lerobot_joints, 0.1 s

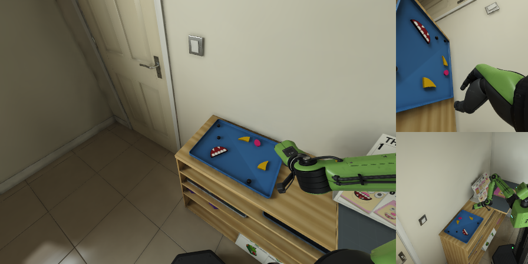R joints -42 107 139 -69 78, 424 -387 149, 23 -55 -80, 97 17 16, 19, tips 15 23 124, 15 71 125, 6 43 75, -10 40 66. Torso joints 681. Base. Head -7 46. Camera 131 -10 638, 69 -8 -72, -12 -99 0
{"j1.pos": -41.6, "j2.pos": 107.0, "j3.pos": 138.5, "j4.pos": -69.1, "j5.pos": 78.3, "grip.pos": 20, "thumb_x.pos": 15.4, "thumb_y.pos": 23.4, "thumb_z.pos": 124.1, "index_x.pos": 15.2, "index_y.pos": 71.2, "index_z.pos": 125.5, "middle_x.pos": 5.9, "middle_y.pos": 43.1, "middle_z.pos": 74.5, "ring_x.pos": -9.6, "ring_y.pos": 40.0, "ring_z.pos": 66.4, "t1.pos": 681.2, "forward.pos": 0.0, "left.pos": 0.0, "turn_left.pos": 0.0, "pan.pos": -6.7, "tilt.pos": 45.8}

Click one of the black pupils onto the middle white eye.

{"j1.pos": -41.3, "j2.pos": 106.5, "j3.pos": 138.6, "j4.pos": -69.2, "j5.pos": 77.8, "grip.pos": 19, "thumb_x.pos": 15.6, "thumb_y.pos": 23.3, "thumb_z.pos": 124.1, "index_x.pos": 15.0, "index_y.pos": 70.6, "index_z.pos": 125.4, "middle_x.pos": 5.8, "middle_y.pos": 43.2, "middle_z.pos": 74.7, "ring_x.pos": -9.6, "ring_y.pos": 40.0, "ring_z.pos": 66.5, "t1.pos": 681.2, "forward.pos": 0.0, "left.pos": 0.0, "turn_left.pos": 5.3, "pan.pos": -6.7, "tilt.pos": 45.8}
